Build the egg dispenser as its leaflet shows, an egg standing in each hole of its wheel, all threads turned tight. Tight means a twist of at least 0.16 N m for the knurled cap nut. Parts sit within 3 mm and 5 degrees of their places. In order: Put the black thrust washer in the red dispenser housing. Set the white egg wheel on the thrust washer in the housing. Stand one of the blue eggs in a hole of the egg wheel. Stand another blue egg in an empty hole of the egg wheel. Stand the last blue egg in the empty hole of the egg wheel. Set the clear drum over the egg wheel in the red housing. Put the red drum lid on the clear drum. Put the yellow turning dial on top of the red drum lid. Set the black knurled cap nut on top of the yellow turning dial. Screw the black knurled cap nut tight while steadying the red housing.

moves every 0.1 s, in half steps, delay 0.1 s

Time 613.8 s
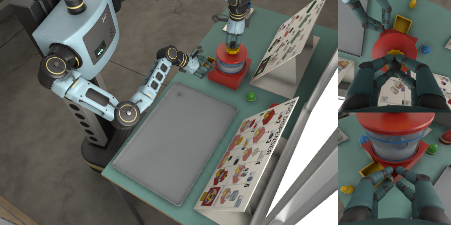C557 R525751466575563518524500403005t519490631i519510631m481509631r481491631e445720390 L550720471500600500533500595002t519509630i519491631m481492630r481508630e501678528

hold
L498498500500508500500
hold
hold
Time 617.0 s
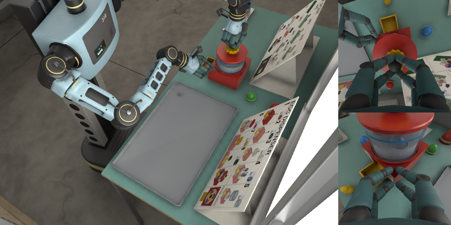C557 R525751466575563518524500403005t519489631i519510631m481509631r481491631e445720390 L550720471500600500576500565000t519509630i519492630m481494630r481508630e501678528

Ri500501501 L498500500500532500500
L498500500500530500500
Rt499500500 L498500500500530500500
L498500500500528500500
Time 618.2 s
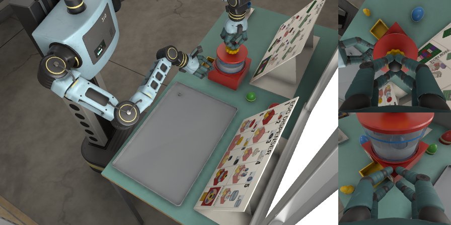C557 R525751466575563518524500403004t519489631i519510631m481509631r481491631e445720390 L549720471500600500598500520000t519507629i519492630m481496629r481509630e501679528

L500498500500524500500
L500498500500518500500
L498498500500514500500
Rt499502500 L498498500500510500500
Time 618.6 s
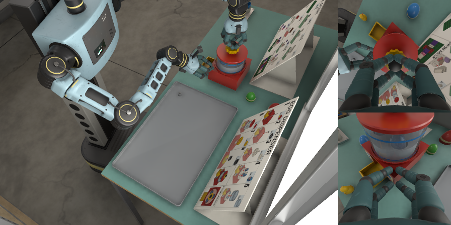C557 R525751466575563518524500403004t519489631i519510631m481509631r481491631e445720390 L549720471500600500600500508000t520506629i519491630m481497629r481509630e501679528

L498498500500510500500e498492502
L498498500500510500500
L498498500500510498500
L498498500500510500500
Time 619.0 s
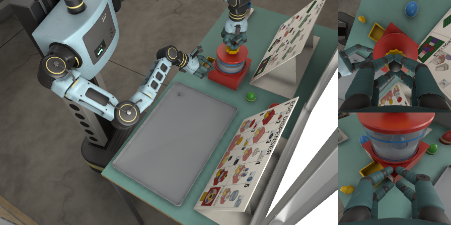C557 R525751466575563518524500403004t519490631i519510631m481509631r481491631e445720390 L549720471500600500600500504000t520505629i519491630m481497629r481509630e501678528

L498498500500510500500
L498498500500512500500
Rt498502500i500502502 L498498500500512500500
L498498500500512500500
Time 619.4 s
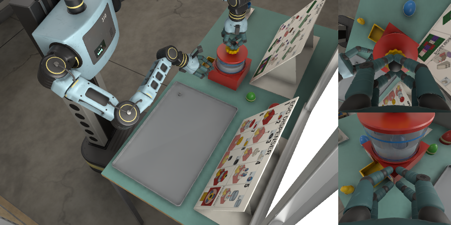C557 R525751466575563518524500403004t519490631i519510631m481509631r481491631e445720390 L549720471500600500600500498000t520505628i519492630m481497629r481509630e500678528

L498498500500510500500
L500498502500510500500
Ri500503501 L500498502500510500500
Rt499502499 L500498500500510500500
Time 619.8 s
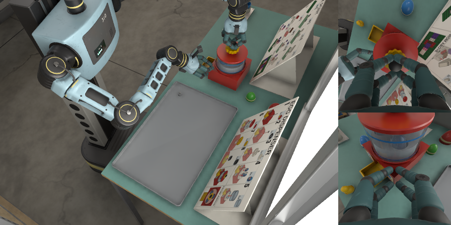C557 R525751466575563518524500403004t519490632i519510632m481509631r481491631e445720390 L549720471500600500600500493000t520505628i519492630m481500628r481509630e501678528

L500498500500510500500
L498498500500510498500
L498498500500512498500
L498498502500512500500
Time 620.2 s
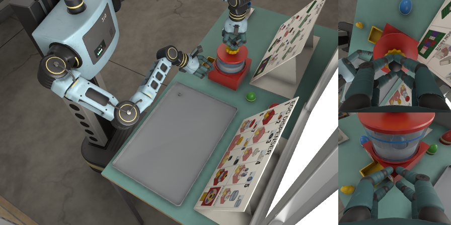C557 R525751466575563518524500403004t519490631i519510631m481509631r481491631e445720390 L549720471500600500599500488000t520505628i519492630m481499628r481510630e500678528

Rt498503499i500503501 L498498502500512500500
L498500500500500500500
hold
hold
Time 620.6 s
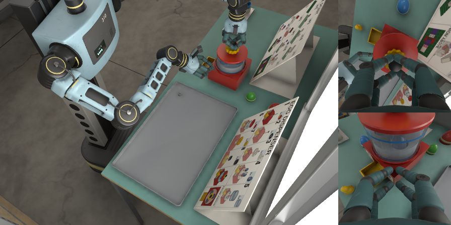C557 R525751466575563518524500403004t519490631i519510631m481509631r481491631e445720390 L549720471500600500599500484000t520505628i519492630m481500628r481510630e500678528

Ri500503500
Rt499502499
Rt499501499m500501500r500499500 Lt499495498i500515493r500484493
R499504496t499487499i500516500m500513500r500487500 L498500500500494500500t499498499i500512495m500504498r500487495
R499492496t499481499i500524499m500518500r500482500 L500500500500482500500t499508502i500499499m500491502r500500499
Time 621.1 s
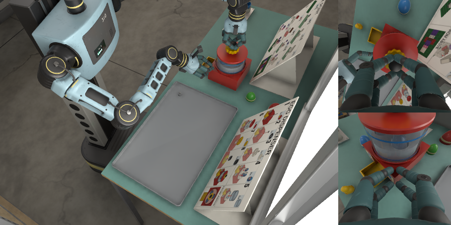C557 R525751466575563518524500403004t518491631i519511631m481510631r481490631e445720390 L549720471500600500599500486000t520505628i519492630m481499628r481510630e501678528

R496480497t499476499i500527499 L500500500500480500500t499518502i500486500m500479503r500512500
R494468499i500517500m500510500r500490500 L498500500500484500500t499519502i500483500m500476503r500516500
R486458497t501496501i500502501 L498492500t499519501i500482501m500474503r500517501
R476452496t501503502i500494501 L496478501t499509501i500489501m500484501r500510501
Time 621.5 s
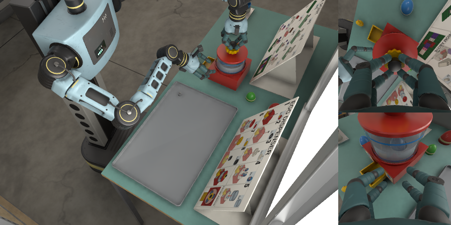C557 R525748465575564518523500403051t517468629i519535630m481527631r481473631e446719389 L550720471500600500600500496025t519522631i519480630m481482630r481520630e501678528

R463450491 L494460501497492493500t499503500i500496500m500494500
R453448487 L490442500494482487500t500499500m500501500r500501500
R444452486 L483430505488464477500i500501500m500502500
R438458485 L472424511481448470500t500499500m500502500
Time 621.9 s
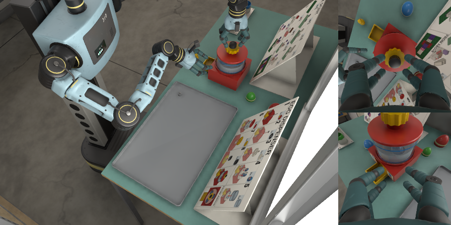C557 R520740464575564518524500403041t518472631i519529631m481527631r481473631e445717386 L549714471504600499600496502037t519527631i519474631m481473631r481526631e500676531

R440466485 L458430519472434464500e480484588
R450474487 L445442524464424461500
R463484491 L436458525460426464500
L436474525459434468500
